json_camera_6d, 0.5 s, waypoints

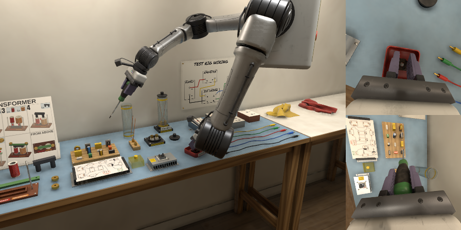R -205 -113 1185, -56 78 29, -47 -58 67, 29. L 102 142 1242, -44 56 70, 73 -24 64, 20. Base. Camera 1398, -2 -95 -32
{"right": {"position": [-0.205, -0.113, 1.185], "rotation": [-0.686, -0.240, -0.687, -0.467, -0.579, 0.668], "gripper": 0.029}, "left": {"position": [0.102, 0.142, 1.242], "rotation": [-0.528, -0.792, 0.306, 0.729, -0.238, 0.642], "gripper": 0.020}, "base": [0.000, 0.000, 0.000]}

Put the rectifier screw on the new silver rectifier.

{"right": {"position": [-0.205, -0.114, 1.185], "rotation": [-0.685, -0.240, -0.688, -0.467, -0.580, 0.668], "gripper": 0.000}, "left": {"position": [0.102, 0.142, 1.242], "rotation": [-0.528, -0.792, 0.306, 0.729, -0.238, 0.642], "gripper": 0.000}, "base": [0.000, 0.000, 0.001]}
